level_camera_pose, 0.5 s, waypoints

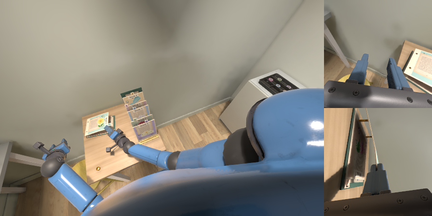R -371 753 341, -79 8 61, -16 -98 -8, 2. L -580 681 210, -57 56 60, 75 5 66, 42. Base. Camera 1620, 0 83 56, 100 0 0
R407688335421508561484402492002 L355670302443556560575505566042 B500500500

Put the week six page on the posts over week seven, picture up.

R407689336421509561484402494000
